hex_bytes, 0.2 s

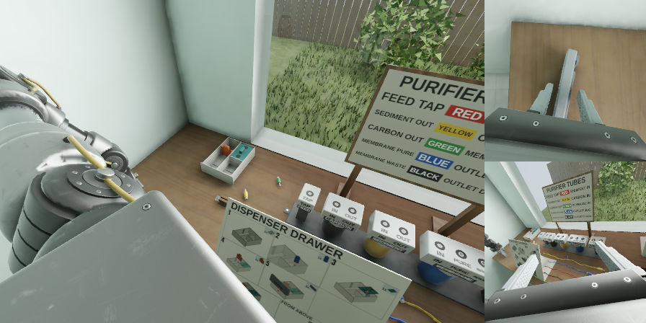R 579 277 -158, -10 35 93, 99 10 7, 110. L -421 677 467, -34 89 30, 66 0 75, 47. Base. Head 46 45. Camera 739, 0 71 70, 100 0 0

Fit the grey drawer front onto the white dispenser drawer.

800800800800800800000800800800800800800EFA800800800800800
